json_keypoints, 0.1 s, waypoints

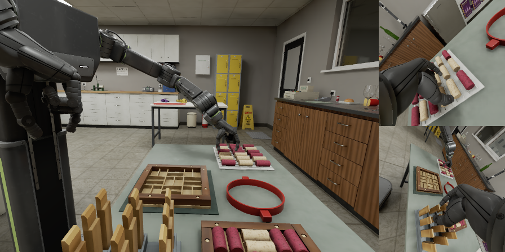R 452 -300 243, 0 0 -100, 34 94 0, 15, tips 12 20 104, 13 60 105, 5 36 62, -9 34 55, -18 32 50. L 610 249 61, 0 -1 -100, -95 -31 0, 36, tips 12 -6 104, 13 -73 105, 6 -36 62, -8 -34 56, -18 -33 50. Base. Camera 709 -477 301, -33 92 -21, 94 34 2
{"right": {"points": [451.7, -300.7, 362.6, 445.7, -316.8, 242.5, 457.9, -283.5, 242.6], "thumb": [12.3, 19.8, 104.0], "index": [12.8, 59.8, 105.0], "middle": [5.5, 36.0, 62.1], "ring": [-8.6, 34.1, 54.9], "little": [-18.1, 32.5, 49.8]}, "left": {"points": [609.3, 249.9, 181.2, 583.0, 240.5, 61.1, 636.5, 258.0, 61.2], "thumb": [12.2, -5.6, 104.0], "index": [12.8, -72.8, 104.9], "middle": [5.5, -36.1, 61.9], "ring": [-8.0, -33.5, 55.5], "little": [-17.6, -33.0, 50.2]}, "base": [0.0, 0.0, 0.000]}

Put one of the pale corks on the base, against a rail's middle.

{"right": {"points": [451.5, -300.7, 362.3, 446.3, -316.6, 242.3, 458.0, -284.0, 242.4], "thumb": [12.5, 21.2, 104.1], "index": [12.5, 58.8, 105.0], "middle": [5.5, 36.4, 61.8], "ring": [-8.6, 34.2, 55.0], "little": [-17.5, 32.5, 49.2]}, "left": {"points": [608.8, 249.7, 177.2, 582.6, 240.4, 57.2, 635.9, 257.8, 57.3], "thumb": [12.2, -5.7, 104.0], "index": [12.8, -73.0, 104.9], "middle": [5.5, -36.0, 62.3], "ring": [-8.0, -33.5, 55.0], "little": [-17.4, -33.0, 50.3]}, "base": [0.0, 0.1, 0.000]}
